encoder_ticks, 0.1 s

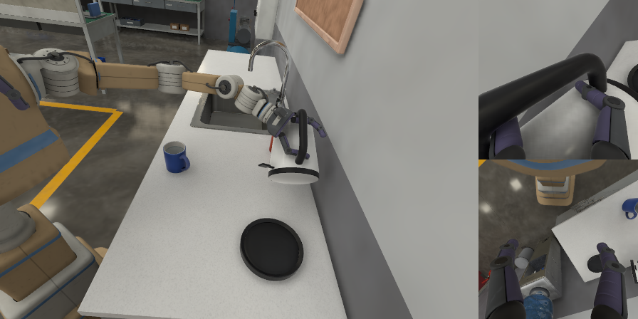R joints 163 -19 -132 59 15 95 156, 279 56 1333, 0 0 -100, 0 100 0, 126, tips 0 -74 146, 0 74 147. L joints 66 67 -54 60 -25 1 127, 639 622 1150, 95 5 -29, -14 -80 -58, 63, tips 0 36 145, 0 -44 147. Torso joints 556. Camera 730 37 1527, -37 67 -64, 83 56 10
3900,1831,550,2725,2222,3127,3827,126,0,-74,146,0,74,147,2799,2807,1436,2734,1768,2057,3488,63,0,36,145,0,-44,147,556

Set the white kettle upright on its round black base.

3901,1832,551,2727,2222,3125,3827,126,0,-74,146,0,74,147,2856,2758,1403,2758,1700,1971,3428,118,0,74,140,0,-61,142,556
